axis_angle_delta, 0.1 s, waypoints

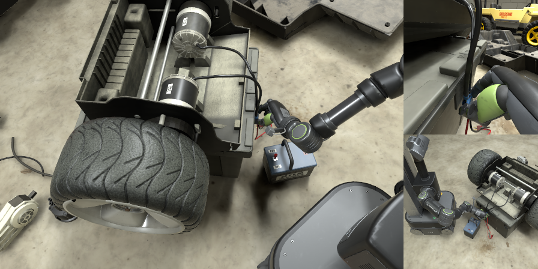R 524 -112 238, 55 35 -76, 65 -75 13, 8, tips 17 33 113, 19 64 112, 7 51 61, -12 48 55, -26 45 51. Camera 172 295 1119, 42 -23 -88, -63 -77 -10

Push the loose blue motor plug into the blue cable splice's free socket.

position: 0.0 -0.1 -0.3; rotation: 0.61 0.78 0.13 0.9; gripper: 0.0; thumb: 0.4 2.3 -1.0; index: 0.2 -1.5 -0.4; middle: 0.0 0.0 0.0; ring: 0.0 0.0 0.0; little: 0.0 0.0 0.0
